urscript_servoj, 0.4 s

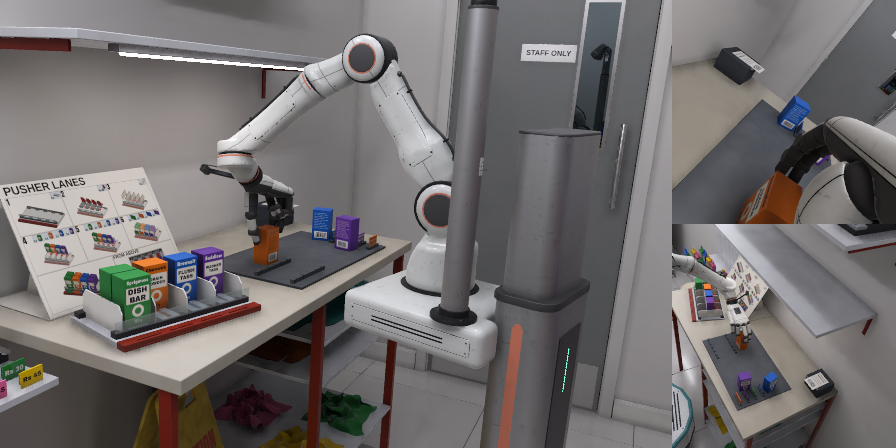R joints -15 27 104 -76 78 102, 630 -30 97, 3 -18 -98, 19 -96 18, 74, tips 22 19 176, 34 114 178, 9 115 178, -14 57 93, -30 55 84. Torso joints 541. Base. Camera -583 1188 513, 61 -76 -22, -77 -63 5
servoj([-0.2658, 0.4718, 1.8094, -1.3178, 1.3669, 1.7834])
rq_move(116)
set_thumb([0.022, 0.019, 0.176])
set_index([0.034, 0.114, 0.178])
set_middle([0.009, 0.115, 0.178])
set_ring([-0.014, 0.057, 0.093])
set_little([-0.030, 0.055, 0.084])
set_torso([0.541])
set_base([0.000, 0.000, 0.0000])

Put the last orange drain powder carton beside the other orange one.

servoj([-0.2669, 0.4719, 1.8088, -1.3168, 1.3671, 1.7835])
rq_move(134)
set_thumb([0.022, 0.024, 0.176])
set_index([0.033, 0.109, 0.178])
set_middle([0.009, 0.110, 0.178])
